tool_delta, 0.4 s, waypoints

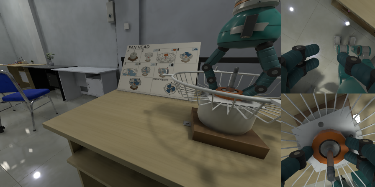R 210 68 229, 0 100 0, 75 0 -66, 45, tips 0 -30 145, 12 32 146, -12 31 147. L -283 -100 129, 0 100 0, 99 0 13, 25, tips 0 22 145, 12 -21 146, -12 -21 146. Base. Camera 195, 0 34 94, 100 0 0

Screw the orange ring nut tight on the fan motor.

R504500499500500605486t500521493i500483496m500483496 L500500500500500500501t500499501i500500500m500500500 B500500500
